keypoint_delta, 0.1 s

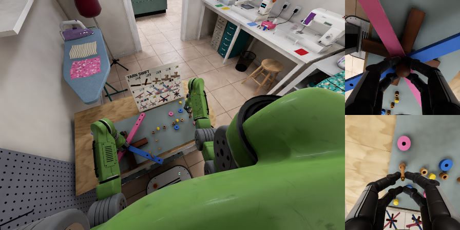R 133 722 474, 0 100 0, -78 0 -63, 5, tips 18 -9 146, 18 11 146, -18 6 146, -18 -6 146. L -301 713 206, 1 100 0, -69 0 73, 8, tips 18 13 147, 18 -11 146, -18 -9 145, -18 10 146. Base. Camera 817, 0 86 51, 100 0 0

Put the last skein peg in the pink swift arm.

R500499500496500497504500503t500511495i500484493m500486493r500514493 L500500500506500495495500506t500497499i502505498m502502499r502497499 B500500500
